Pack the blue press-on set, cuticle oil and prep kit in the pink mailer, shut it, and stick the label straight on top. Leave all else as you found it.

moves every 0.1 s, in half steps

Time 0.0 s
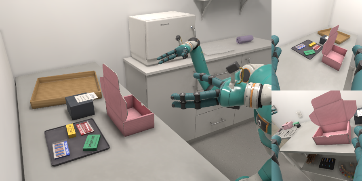C524 R541593546437507423429536561126t500425646i512574647m488574647e604657574 L533569403417506556555490583126t500575645i512426647m488426647e609613319

hold
hold
L496502499499500498500
L492506500501498496500
L485510500502498491500e487496506
L479516500500498487500e481498508
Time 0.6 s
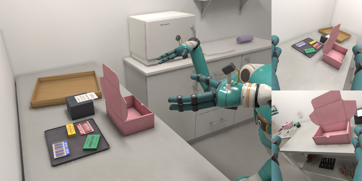C524 R541593546437507423429536561126t500425646i512574647m488574647e604657574 L531571402417509555554487583126t500575645i512426647m488426647e608612319

L473520502500496485500e481490508
L471524500501494483500e483486507
L468528499501494481500e483486507
L465534500500492477500e478486509
L460536499499490475500e472482512
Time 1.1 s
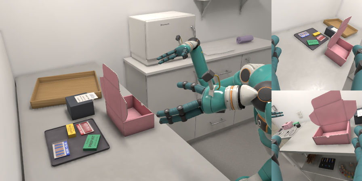C524 R541593546437507423429536561126t500425646i512574647m488574647e604657574 L522579402417525549544477587126t500575645i512426647m488426647e602609321

L460538497496488474500e474476512
L461542495496488474500e475476514
L464544490496486472500e477474513
L464544485493482471500e477470513
L465540481492480473500e475466516
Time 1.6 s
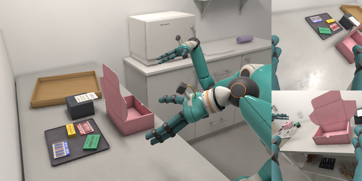C524 R541593546437507423429536561126t500425646i512574647m488574647e604657574 L512590399420546538527471592126t500575645i512426647m488426647e595602325

Re500498500 L468542476492478473500e480464516
Re500498500 L473540471490476474500e482462516
L475534464489474476500e486464515
L479530458489474476500e486462517
L485526455489472478500e490460515
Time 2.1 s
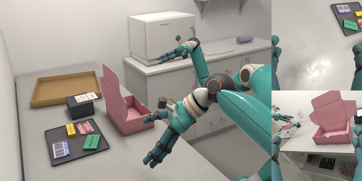C524 R541593546437507423429536561126t500425646i512574647m488574647e604657574 L504602388429569513495477597126t500575645i512426647m488426647e591592329

L488520451488470481500e495462512
L492516446489470483500e494464514
L496510445489472484500e499466511
L499504446490472486500e499468511
L502502449490474488500e501470510
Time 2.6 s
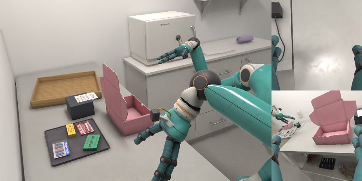C524 R541593546437507423429536561126t500425646i512574647m488574647e604657574 L503606373440579487466489593126t500575645i512426647m488426647e590582332

L505500453491476490500e501472510
L507496454491476490500e502476508
L507494458491480492500e502478508
L507496467494484495500e504482505
L507496473497486497500e503488503
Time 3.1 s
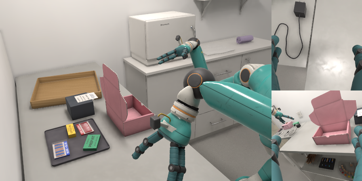C524 R541593546437507423429536561126t500425646i512574647m488574647e604657574 L505605361450582472449498586126t500575645i512426647m488426647e591576334

L505496480497490497500e501494502
L503498489498494499500e501496502
hold
hold
hold
hold
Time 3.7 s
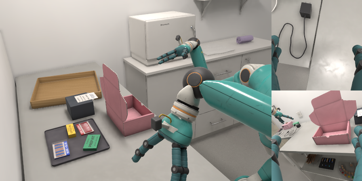C524 R541593546437507423429536561126t500425646i512574647m488574647e604657574 L505605359452582469445500584126t500575645i512426647m488426647e591575335

B502499498
B509495492
B520489483
B532483473
B541478465
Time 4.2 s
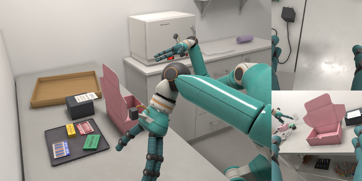C524 R537593558432507427433535566126t500425646i512574647m488574647e602657581 L489605374450582472451499587126t500575645i512426647m488426647e577575342

B548474458
B552471455
B553470454
B552470454
B547473458
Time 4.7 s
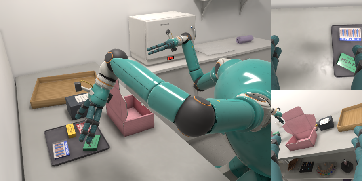C524 R527593594420507440446536576126t500425646i512574647m488574647e596657604 L448605420446582481466500594126t500575645i512426647m488426647e531575373

B541477464
B532482471
B522489481
B510495491
hold
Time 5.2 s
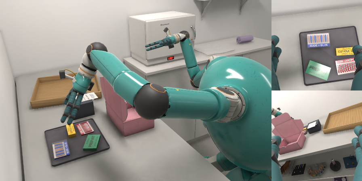C524 R525593610416507446452536580126t500425646i512574647m488574647e594657617 L433605444445582485474500597126t500575645i512426647m488426647e507575393

hold
hold
hold
L498502501
hold
hold
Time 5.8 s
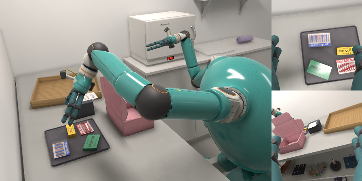C524 R526593610416507446452536580126t500425646i512574647m488574647e595657617 L434605443445582485474500597126t500575645i512426647m488426647e508575393

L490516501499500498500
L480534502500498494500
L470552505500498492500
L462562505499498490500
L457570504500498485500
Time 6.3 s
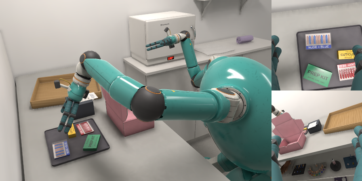C524 R526593610416507446452536580126t500425646i512574647m488574647e594657617 L429614443449584484473501596126t500575645i512426647m488426647e504578397

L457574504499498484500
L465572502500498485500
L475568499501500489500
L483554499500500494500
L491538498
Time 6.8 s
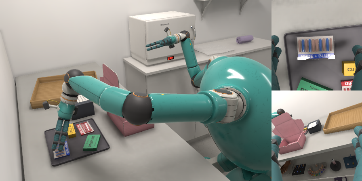C524 R525593610416507446452536580126t500425646i512574647m488574647e594657617 L419633443461591483472505596126t500575645i512426647m488426647e497585404

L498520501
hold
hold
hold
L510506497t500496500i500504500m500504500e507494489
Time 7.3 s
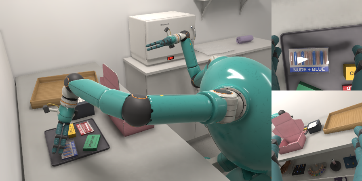C524 R526593610416507446452536580126t500425646i512574647m488574647e594657617 L419637443461591483472505596126t500575645i512426647m488426647e497587404

L521514494t500495500i500505500m500505500
L526518495t500495500i500505500m500505500
L526520495t500498501i500502501m500502501
L526520495t500487503i500510502m500510502
L524516495t500497501i500503501m500503501
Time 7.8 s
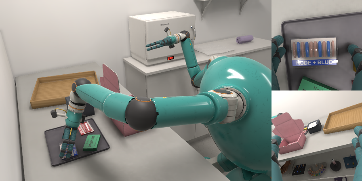C524 R526593610416507446452536580126t500425646i512574647m488574647e594657617 L426642442461591483472505596111t500564648i512436648m488436648e500587398

L514510498t500489502i500509502m500509502
L504504499t500505498i500496499m500496499
Lt500497500i500502500m500502500
Lt500507498i500495498m500495498
L499500502t500499498i500499498m500499498
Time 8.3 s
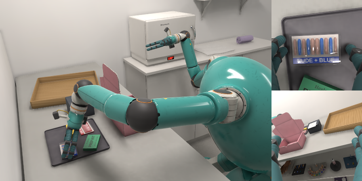C524 R526593610416507446452536580126t500425646i512574647m488574647e594657617 L427643442461591484472505596112t500565647i512436648m488436648e501587397

L497500509t500491498i500507498m500507498
L496500516t500488499i500510499m500510499
L498500513t500491500i500511500m500511500
Lt500500501i500501501m500501501
Lt500496501i500503501m500504501
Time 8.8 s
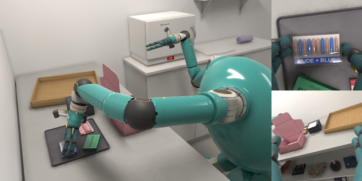C524 R526593610416507446452536580126t500425646i512574647m488574647e594657617 L426643444461591484472505596094t500555646i512445647m488444647e499587399

L500500500t500489501i500507501m500508501
Lt500487500i500509501m500510501
Lt500488499i500508500m500513500
L500496500t500488499i500507499m500514500
L500478500m500515500
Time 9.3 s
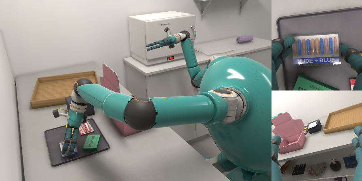C524 R525593610416507446452536580126t500425646i512574647m488574647e594657617 L426642444461591484472505596085t500551646i512455647m488444647e499587399

L506454498t500488499i500506499m500517500
L522432496503502503500t500490500i500503500m500515500
L537420491504506505500t500493500i500499500m500512500
L552416487504508505500t500496500i500496500m500510500
L562422484503508503500t500497500i500495500m500509501
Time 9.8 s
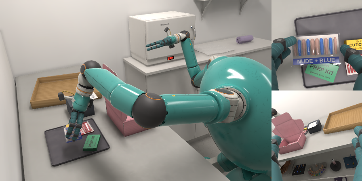C524 R526593610416507446452536580126t500425646i512574647m488574647e594657617 L436622442457589488476502597085t500552645i512456647m488444646e505581393

L566426483503506503500t500498500i500495500m500508501e541474461
L570430483504504501500i500496500m500507501e541476463
L575434486504504499500t500498500i500497500e540482465
L578436488502504499500m500506500
L581440493502504499500i500498500m500505500
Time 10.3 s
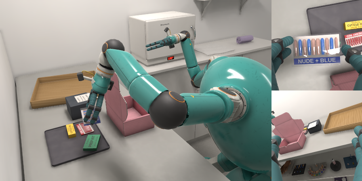C524 R526593610416507446452536580126t500425646i512574647m488574647e594657617 L456603439455589493480498598089t500554645i512451647m488445646e516576383

L582442497502504499500i500499500
L586446502t500495501i500501500m500507501
L588450508t500493501i500502500m500508501
L589456518500502500500t500492500i500503500m500509501
L589462526t500492500i500503500m500510501
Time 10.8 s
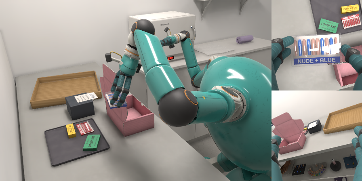C524 R526593610416507446452536580126t500425646i512574647m488574647e594657617 L480590441454589495483497598087t500552646i512452647m488444646e522572380

L587476539501502498500e497470520
L582490553t500494500i500501500m500509500e490464530
L563510567499502498500t500495500i500499500e477466542
L544530579t500497500i500498500m500508500e466470556
L520548584499502496500m500507501e460478562
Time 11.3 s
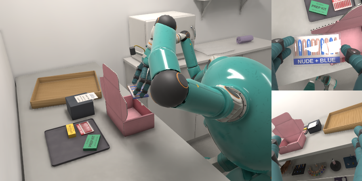C524 R526593610416507446452536580126t500425646i512574647m488574647e595657617 L497592458455589495484497599087t500553645i512453647m488445646e518564389

L503556582499504496500t500497500i500498500m500506501e457486565
L488560581499504498500t500497500i500498500e455494567
L480562579499504498500t500498500i500498500e456502569
L473564577497504497500e456510569
L469562572495504497500t500495501i500501500m500507501e461512572
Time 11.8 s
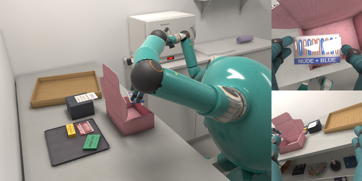C524 R525593610416507446452536580126t500425646i512574647m488574647e595657617 L493609480457590494488500599089t500554645i512450647m488445646e505563409

L464558569495504497500t500493500i500502500m500508500
L463554565495504497500t500492500i500503500m500509500
L469542551496504499500t500492500i500503500
L477528534496502501500m500509501
L488514516t500495501i500499500m500508501
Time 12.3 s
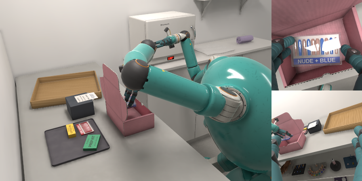C524 R525593610416507446452536580126t500425646i512574647m488574647e594657617 L485621494459591491490506599086t500552645i512454647m488444646e498568425

Lt500496501m500507501
L500498500t500497500i500497500
Lt500497500m500506501
Lt500498500i500498500
Lt500497500
L500512500t500494500i500501500m500508500
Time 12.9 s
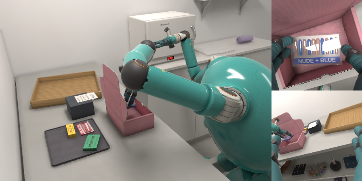C524 R526593610416507446452536580126t500425646i512574647m488574647e594657617 L485621494458590491490505599089t500554645i512451647m488445646e497568426

L500538500t500492500i500503500m500509500
L500562500t500491500i500504500m500510500
L500578500
L500578500t500494500i500501500m500509500e485534506
L500564500t500496501i500498500m500508501e489526505
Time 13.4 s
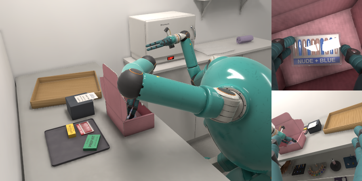C524 R525593610416507446452536580126t500425646i512574647m488574647e594657617 L485639494458590491490505599086t500552645i512454647m488444646e494575427

L500540500t500497501m500507501e493518504
L500518500i500497500m500506501e498504501
Lt500497500e499500498
Li500498500m500505500
hold
Lt500498500i500499500m500503500
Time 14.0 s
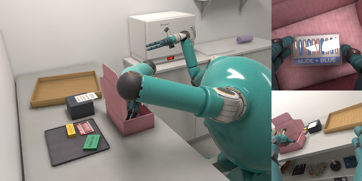C524 R526593610416507446452536580126t500425646i512574647m488574647e594657617 L485643494458591491490505599089t500554645i512451647m488445646e493578427

L500498500t500499500i500501500m500500501
L500484500t500501500i500499500m500498500
L500460500t500503500i500497500m500497500
L501438498t500508500i500490500m500493500
L505420494t500511500i500483500m500486500
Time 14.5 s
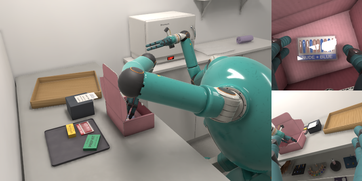C524 R526593610416507446452536580126t500425646i512574647m488574647e594657617 L485633493458590491490505599100t500559646i512444647m488439646e494574426

L517416480t500517500i500481500m500485500
L537426456i500486499m500491500e529458456
L547438434500502500500
L544444422502502501500i500498500
L534448419502502501500
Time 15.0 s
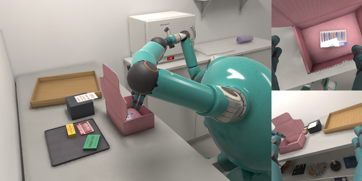C524 R526593610416507446452536580126t500425646i512574647m488574647e594657617 L495614478457590493492503600126t500574646i512427646m488427646e502565412

L524448412502502501500
L509450410502504501500
L496450409502506501500
L484450411504508501500e566524405
L472450412506508500500
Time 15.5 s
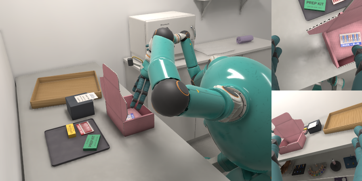C524 R526593610416507446452536580126t500425646i512574647m488574647e594657617 L494599454455589500497499600126t500574645i512427647m488427646e518568385

L457454419506510498500
L441464428504510499500
L427486444502510499500
L416516470499508498500
L414544498497506497500
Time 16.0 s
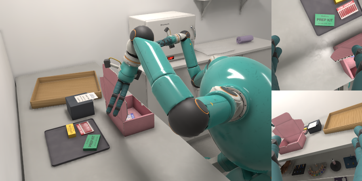C524 R526593610416507446452536580126t500425646i512574647m488574647e594657617 L476596439457590506506497600126t500574645i512427647m488427646e527576374

L420562519495506497500
L429572529495504497500
L435578536495504497500e462506528
L440582538495504497500e462504532
L444582537493504498500
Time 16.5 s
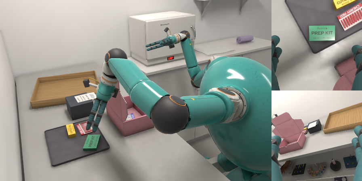C524 R526593610416507446452536580126t500425646i512574647m488574647e594657617 L457617447461592503510501599126t500574645i512427647m488427646e517578381

L448584534494506495500
L452586529494506495500
L464578521495504497500
L480560510
L490538503
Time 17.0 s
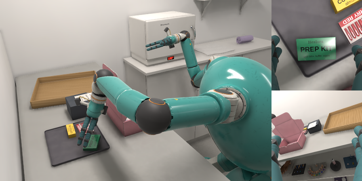C524 R525593610416507446452536580126t500425646i512574647m488574647e594657617 L448637452464593500514505599126t500574645i512427647m488427646e508583389

L498516501
hold
hold
hold
L502512501t500491500i500508500m500509500
L502526501t500488500i500512500m500512500
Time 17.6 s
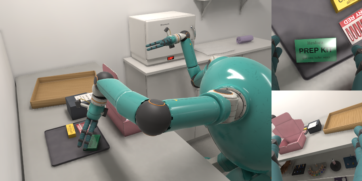C524 R526593610416507446452536580126t500425646i512574647m488574647e594657617 L448639452464593500514505599125t500572646i512429647m488429647e508584389

L502530501t500492500i500505500m500505500
L503524503t500498501i500501501m500501501
L502514501t500502500i500502500m500503500
Lt500499499
Lt500498499i500502499m500503499
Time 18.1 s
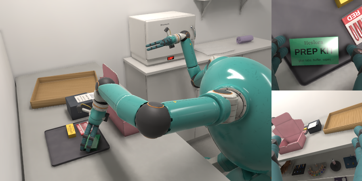C524 R526593610416507446452536580126t500425646i512574647m488574647e594657617 L448643452464593501514505599109t500564646i512438647m488439647e507586388

Lt500498500
Lt500492502i500504501m500505501
Lt500486502i500510502m500510502
L501500502t500487501i500508501m500508501
L501502504t500488500i500508500m500508500
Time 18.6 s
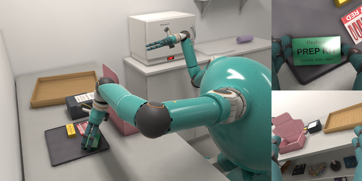C524 R526593610416507446452536580126t500425646i512574647m488574647e594657617 L448643453464593501514504599089t500553647i512447648m488448648e507586388

Lt500490500i500506500m500506500
L501502502t500491500i500507500m500507500
L500502500t500490500i500507500m500509500
Lt500489499i500507499m500512499
Lt500488499m500513499
Lt500487499i500505499m500515499
Lm500515499
Lt500487499
hold
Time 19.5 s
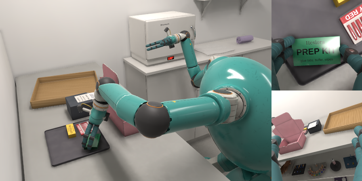C524 R526593610416507446452536580126t500425646i512574647m488574647e594657617 L449644453464593501514505599081t500549646i512454647m488449647e507586389

Lt500489500i500504500m500511500
L499502498t500491500i500503500m500510500
Lt500492500i500502500m500509500
Lt500493500i500501500m500508500
Lt500494500
L500498500i500501500m500509500
L502478499m500510500e502488501
L504454499500498500500e508480498
L517430493502496501500e516476491
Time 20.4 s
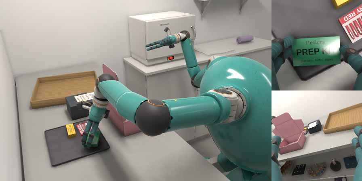C524 R525593610416507446452536580126t500425646i512574647m488574647e594657617 L449640453464593500514505599082t500550645i512453647m488448647e508583389

L529416485503496503500e524476482
L537408479501496504500e529478477
L543410475503496503500e532478476
L546414472503496503500e534480475
L548416471502496501500e531482478
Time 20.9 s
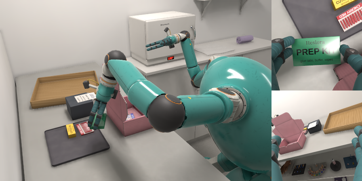C524 R526593610416507446452536580126t500425646i512574647m488574647e594657617 L459615447460592501509502600082t500550645i512453647m488448647e516577382

L552418472502494501500
L559422474
L568428482500496500500
L576436494500494500500
L580454516500492500500
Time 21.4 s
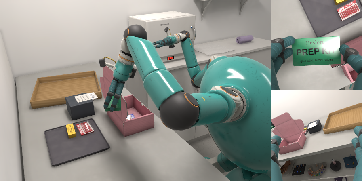C524 R526593610416507446452536580126t500425646i512574647m488574647e594657617 L476594442459591501504501600082t500550645i512453647m488448647e523574378

L582472538500492500500
L576494559498494501500e480466537
L564512575498494501500e472460552
L546528585498494499500e461464566
L528540588497494497500e455470574
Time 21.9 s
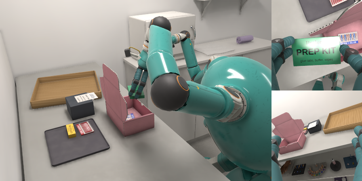C524 R526593610416507446452536580126t500425646i512574647m488574647e594657617 L495594458458591498498502600082t500550645i512453647m488448647e516565390

L510546589
L494550587499496498500
L479556583
L469558578499498498500
L461560572501498496500e465514567
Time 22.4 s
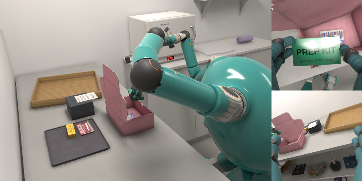C524 R525593610416507446452536580126t500425646i512574647m488574647e594657617 L493608482461592494494503600082t500550645i512453647m488448647e504563412

L457566565501498496500
L462574549499498496500
L470582534498498494500
L482584516
L493584504500498500500
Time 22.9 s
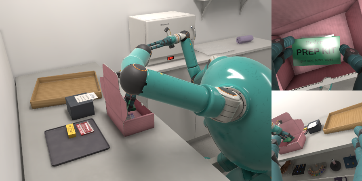C524 R525593610416507446452536580126t500425646i512574647m488574647e595657617 L484629493465593492492505600082t500550645i512453647m488449647e496572424

L498568501e488526503
L500548500e494514502
L500526500
hold
hold
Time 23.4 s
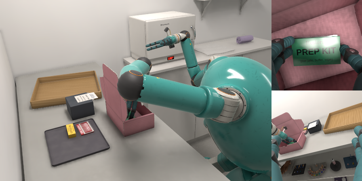C524 R526593610416507446452536580126t500425646i512574647m488574647e594657617 L484640494465593492491505599082t500550645i512453647m488448647e494576425

hold
L500498500t500497500i500501500m500505500
L500492500t500499500i500500501m500500501
L500472500t500501500i500498500m500498500
L502450499t500503500i500497500m500498500
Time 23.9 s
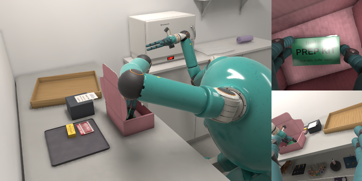C524 R525593610416507446452536580126t500425646i512574647m488574647e594657617 L484636493465593492491505600085t500551645i512452647m488446647e494575425

L507428496502500501500t500504500i500496500m500497500
L512412490502498501500t500508500i500490500m500493500
L521406479505494503500t500512501i500483500m500485500
L528410469510490505500t500515501i500482500m500485500e532456461
L524408462510490505500i500487499m500491499
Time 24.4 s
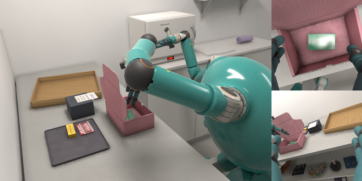C524 R526593610416507446452536580126t500425646i512574647m488574647e594657617 L489612488462592496486498599119t500567646i512433647m488430647e500565418

L513406461508492506500t500508499
L499406461507494504500
L489408462507494502500t500501499
L476410461507496502500
L464412463506498500500e523484479
